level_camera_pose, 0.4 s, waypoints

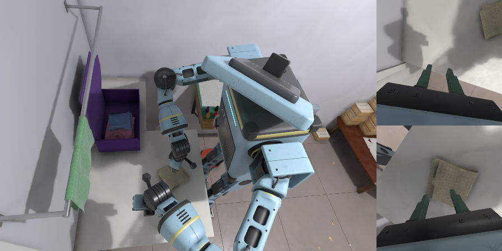R 86 1076 475, 2 100 3, -40 3 -92, 52. L -55 928 226, -26 96 5, 96 26 12, 36. Base. Camera 1139, 11 82 56, 99 -13 0
R521769369502600503460503408052 L486732307474596505596526512036 B500500500

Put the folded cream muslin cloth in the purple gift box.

R524769362500600504506504400050 L486732307474596505596525512036
